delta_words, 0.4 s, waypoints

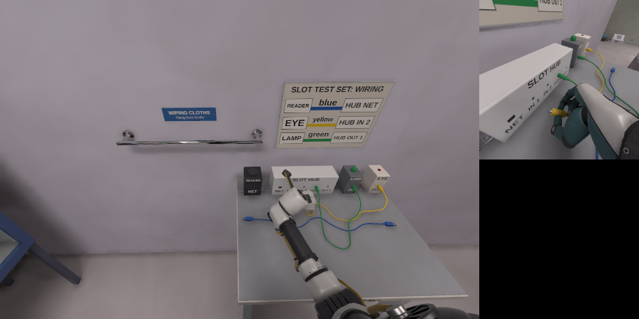R 248 664 549, -14 86 48, 96 0 28, 2, tips 18 34 106, 19 57 107, 6 45 62, -10 43 56, -22 42 51. Base. Camera 706, 0 62 78, 100 0 0

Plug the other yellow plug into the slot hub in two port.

R right 49 up 2 away 12 cw 15 close 2t501518490i503483489m500500500r500500500l500500500 B500500500
